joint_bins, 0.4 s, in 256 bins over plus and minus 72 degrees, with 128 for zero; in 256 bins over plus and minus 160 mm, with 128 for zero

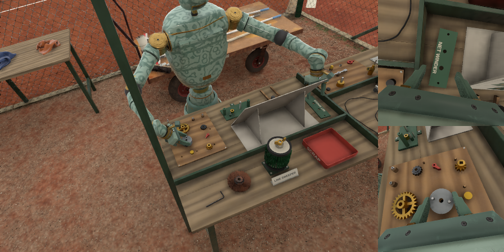R joints 62 52 -57 67 -98 92 -110, 546 -315 37, 5 65 -76, 100 -7 0, 53. L joints 65 46 -45 62 -145 93 -33, 626 438 51, 30 -6 -95, -18 -98 0, 71. Torso joints 321. Base. Camera 1354 -483 1025, -66 16 -73, 39 91 -15

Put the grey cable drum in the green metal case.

123 131 133 162 123 113 170 104 128 128 128 128 128 128 128 165 128 128 128 128
